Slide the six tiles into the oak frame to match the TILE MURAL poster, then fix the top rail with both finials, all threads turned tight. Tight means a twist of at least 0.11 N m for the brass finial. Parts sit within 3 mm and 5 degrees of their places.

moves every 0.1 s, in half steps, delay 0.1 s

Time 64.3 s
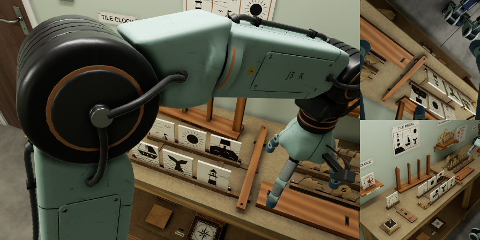C542 R557617332500600500403500524142t500418647i571541647m429541647e480535296

hold
B503502498
B511507494
B523514488
B534521482
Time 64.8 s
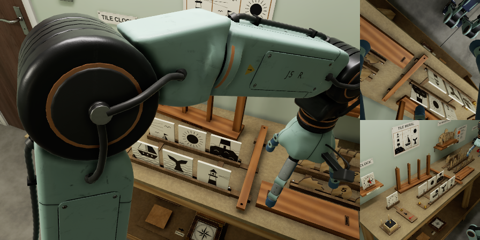C542 R556617335500600500403500526142t500418647i571541647m429541647e478535302

B542527477
B548530473
B550531472
B551532472
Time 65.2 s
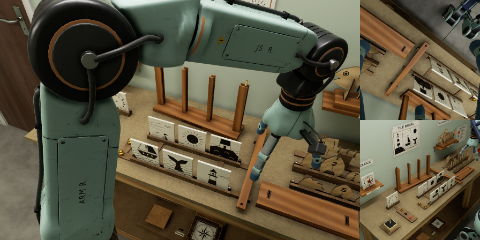C542 R553617351500600500406500533142t500418647i571541647m429541647e473535323

B549530473
B543527476
B535522480
B525516486
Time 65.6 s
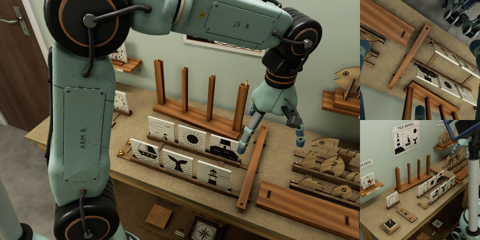C542 R550617367500600499408500540142t500418647i571541647m429541647e469535344

B515509492
hold
hold
hold
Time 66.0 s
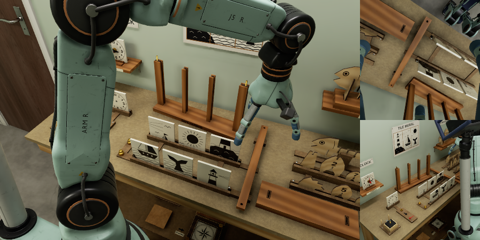C542 R551617370500600500409500541142t500418647i571541647m429541647e468535348

hold
hold
hold
hold
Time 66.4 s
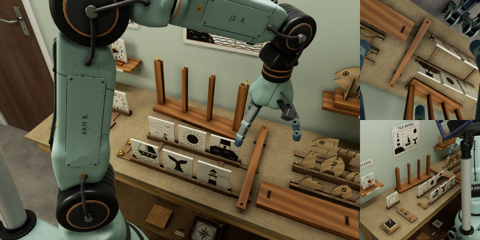C542 R551617370500600500409500541142t500418647i571541647m429541647e468535348

R492502506500504500500t500503500i497498500m503498500
R484504515500508500500t500512500i490494500m510494500
R472508529500516500500i490494500m510494500
R459512542500524500500t500510499i491495499m509495499
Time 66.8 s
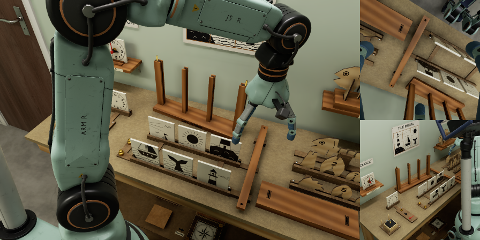C542 R547618373500600500412500547127t500428647i562536647m438536647e466535348

R447516549500530500500t500507499i491495499m509495499
R442516552500532500500t500506500i490495500m510495500
R439518552501532502500t500505500i489494500m511494500
R438518550501534502500t500506500i489494500m511494500
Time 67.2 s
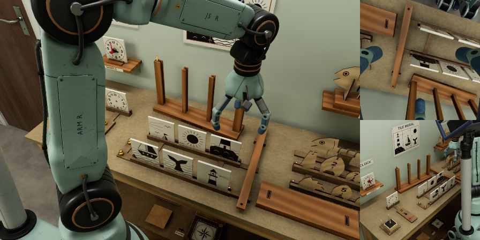C542 R535622384501600499425501566105t500436646i551530647m449530647e460534347

R437518546501534502500t500507500i490494500m510494500
R436516544501534502500t500508500i490494500m510494500
R433518541501534502500t500509500i490494500m510494500
R432518537500532500500t500509500i490494500m510494500
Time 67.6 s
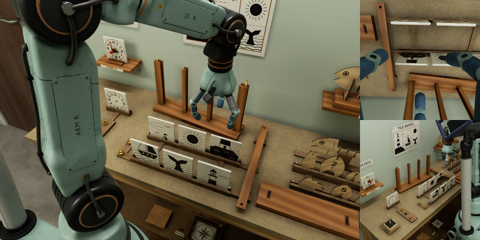C542 R521626394500600499445501583080t500446646i539523647m461523647e456533344

R433518534500532500500t500509500i490494500m510494500
R432516530501534502500t500512500i490494500m510494500
R433516524501534502500t500512500i490494500m510494500
R431518518501532502500t500512500i490494500m510494500
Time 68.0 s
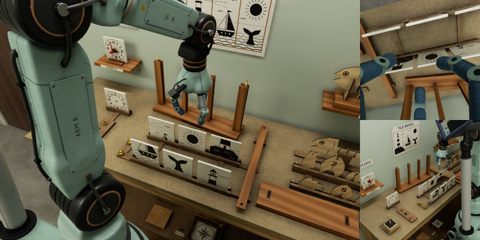C542 R506630401501600499467501595053t500459646i527516647m473516647e453532341

R431518515501530502500t500512500i496497500m504497500
R430516511501530502500t500512500i496497500m504497500
R431516505501530502500t500506500i499499500m501499500
R431516502501528502500t500505498i489494496m511494496
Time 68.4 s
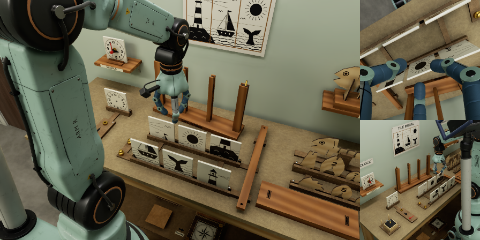C542 R491633404501600500489500599035t500473647i521512647m479512647e452532336

R430518501501528502500t500504500i498500500m502500500
R433518501501530502500t500507498i491496496m509496496
R437526500498530501500t500502501i504502502m496502502
R446534501498530501500t500503499i496497498m504497498
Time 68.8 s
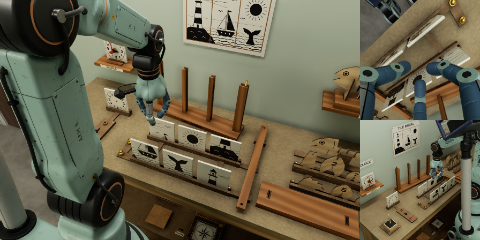C542 R476638404501600500511500599022t500478645i515509644m485509644e453532333

R453542501501532502500t500499501i505503502m495503502
R462546499501530502500t500499501
R475548497501526502500
R486544498501522502500i502501501m498501501
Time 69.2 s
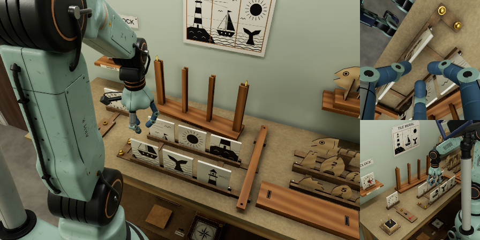C542 R468648404500600500533500595029t500477646i519511646m481511646e455532336

R492534499500516500500
R496522501500510500500
R497512500
R500506500501502502500
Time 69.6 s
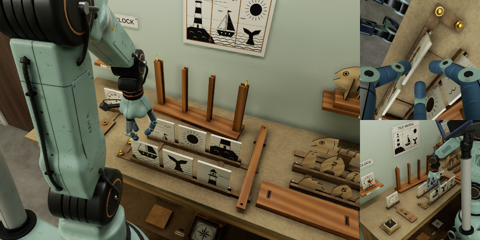C542 R466653404500600500541500591030t500477647i520512647m480512647e456532340

hold
hold
hold
R506506498
R510516497
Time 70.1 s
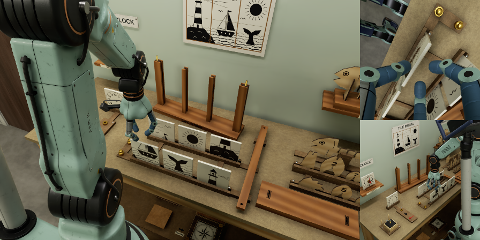C542 R466654404500600500541500591030t500477647i520512647m480512647e456532341

R514524495
R515530496
R510532497
R506530498
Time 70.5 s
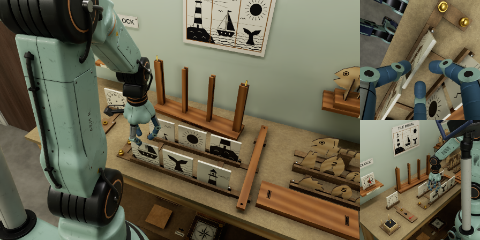C542 R469659403500600500541500591030t500477647i520512647m480512647e457533346

R504524499
R502520499t500505500i496497500m504497500
R500512500
Rt500505500i496497500m504497500
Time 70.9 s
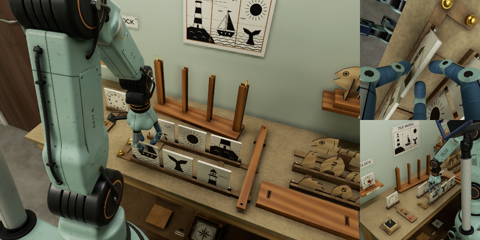C542 R470665403500600500541500591026t500479647i518510647m482510647e458534350

Rt500505500i495497500m505498500
Rt500505500i495498500m505498500
Rt500505500i495498500m505498500
Rt500505500i495497500m505497500
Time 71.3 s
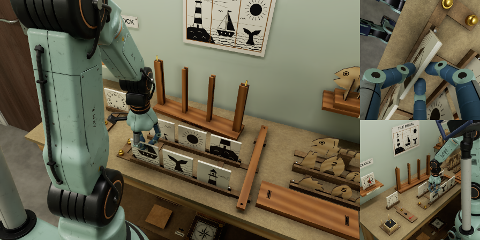C542 R470665403500600500541500591014t500485647i513508647m487508647e458534350

Rt500501500i495497500m505497500
Rt500500499i500499499m505496499
Rm506496499
Rt500502499i499499499m504497499
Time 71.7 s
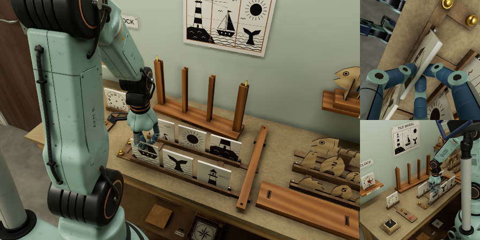C542 R470665403500600500541500591009t500485647i510506647m491506647e458534350

Rt500512495i486491493m512492492
Rt500522488i475485482m522486481
Rt500528482i470482474m528481472
R500488500m527482475
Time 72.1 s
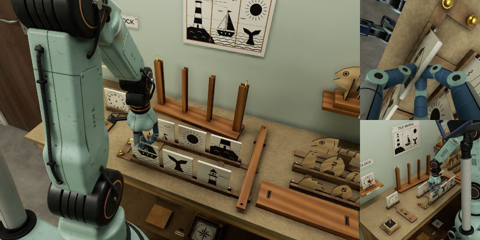C542 R470665403500600500541500591002t500487647i506504645m495504646e458534350

R500472500t500526483m527483474
R500448500
R501424502
R505408506500502500500t500525484
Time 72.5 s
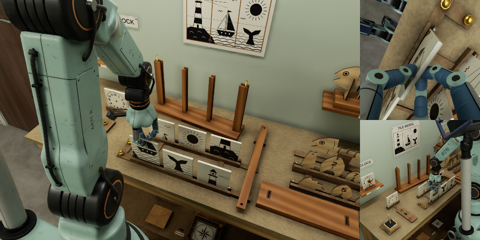C542 R470657403500600500541500591001t500488646i506505645m496505645e455532340

R510402513500504500500
R519402525499504498500
R528408536497504500500
R538416549498504501500
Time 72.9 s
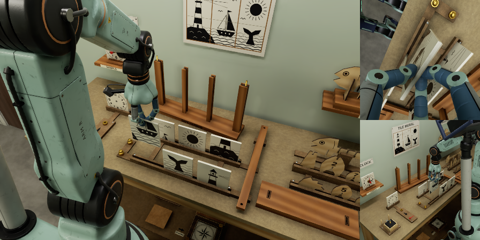C542 R473635407500600500543500590001t500488646i506505645m496505645e453532333

R545426559500504500500
R550438565500504500500
R555444569500504500500
R558448572500504500500
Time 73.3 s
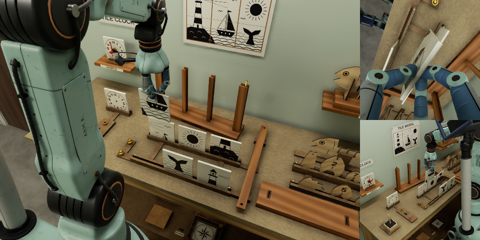C542 R483620419499600500546500589001t500488646i506505645m496505645e456533343

R558448572502504499500
R556448573502504499500
R555450571
R554460570500504500500
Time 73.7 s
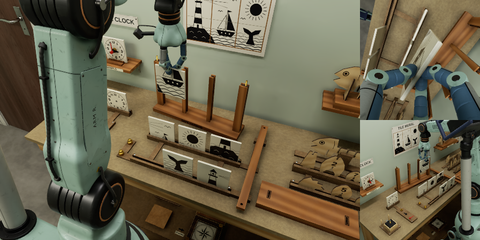C542 R496608435499600500548500587001t500488646i506505645m496505645e462537358

R555468569
R554478567500502497500
R551490564
R546500560502502499500
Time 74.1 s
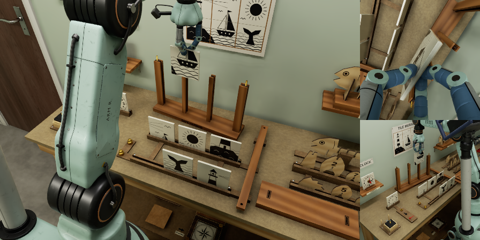C542 R508602450500600499550501586001t500488646i506505645m496505645e471545374

R541506554
R536508543
R527510532
R515506519
